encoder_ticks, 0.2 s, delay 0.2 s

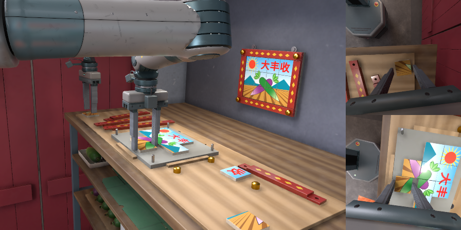R joints 94 12 -104 104 -90 77 -3, 527 31 36, 0 0 -100, 100 7 0, 57. L joints 102 82 -111 110 88 -80 -141, 473 534 42, 0 0 -100, -18 98 0, 68. Torso joints 637. Base. Camera 190 -777 350, 46 86 -24, 89 -46 4
3116,2187,870,3228,1028,2922,2012,57,3204,2980,786,3304,3048,1133,442,68,637,0,0,2048

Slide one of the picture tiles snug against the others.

3117,2188,869,3233,1023,2920,2018,72,3204,2980,786,3304,3048,1132,442,68,637,0,0,2048
